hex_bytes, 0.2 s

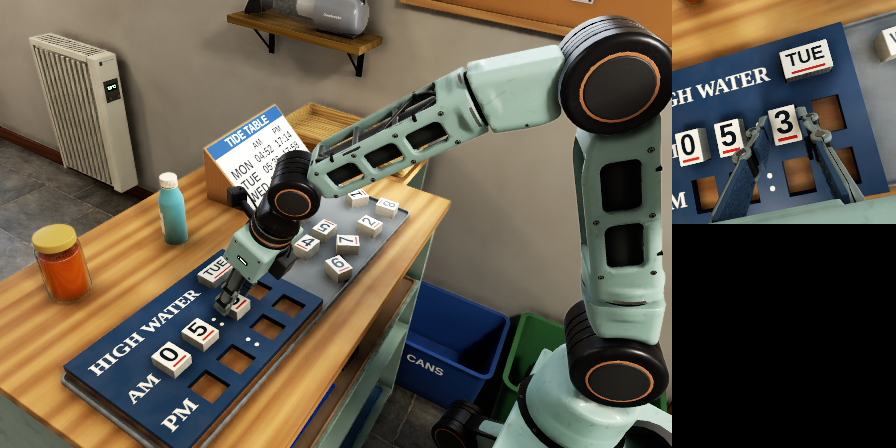R -117 574 572, -35 92 20, 51 0 86, 34. Base. Camera 638, 5 58 81, 100 -9 0

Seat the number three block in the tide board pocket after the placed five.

7E4804828800800800C9A800800800
